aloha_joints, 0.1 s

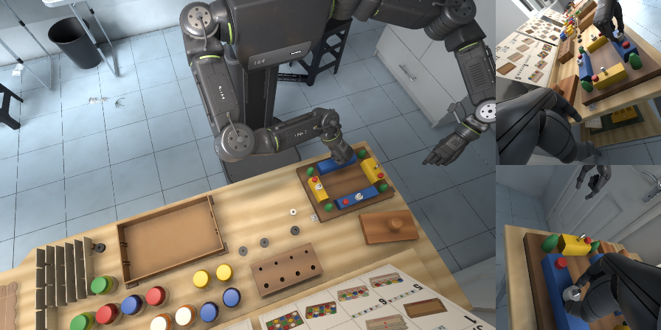R joints 66 6 -103 101 27 -65 71, 397 142 24, 0 0 -100, 78 63 0, 8, tips 13 25 104, 13 53 105, 6 38 55, -9 35 49, -18 34 44. L joints 75 67 -96 71 131 -58 -82, 513 399 74, 1 0 -100, -38 93 -1, 19, tips 13 -17 104, 13 -62 105, 5 -36 62, -8 -34 56, -18 -33 50. Torso joints 674. Base. Camera 695 -289 845, -42 14 -90, 33 94 -1
[1.308, 1.173, -1.670, 1.239, 2.278, -1.008, -1.437, 0.24, 0.013, -0.017, 0.104, 0.013, -0.062, 0.105, 0.005, -0.036, 0.062, -0.008, -0.034, 0.056, -0.018, -0.033, 0.050, 1.145, 0.111, -1.789, 1.762, 0.477, -1.141, 1.246, 0.09, 0.013, 0.025, 0.104, 0.013, 0.053, 0.105, 0.006, 0.038, 0.055, -0.009, 0.035, 0.049, -0.018, 0.034, 0.044, 0.674, 0.000, 0.000, 0.000]

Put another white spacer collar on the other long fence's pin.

[1.308, 1.173, -1.670, 1.239, 2.279, -1.008, -1.438, 0.24, 0.013, -0.017, 0.104, 0.013, -0.062, 0.105, 0.005, -0.036, 0.062, -0.009, -0.034, 0.056, -0.017, -0.033, 0.050, 1.145, 0.111, -1.789, 1.761, 0.478, -1.140, 1.245, 0.00, 0.013, 0.029, 0.103, 0.013, 0.050, 0.104, 0.006, 0.037, 0.055, -0.009, 0.035, 0.049, -0.018, 0.034, 0.044, 0.674, 0.000, 0.000, 0.000]
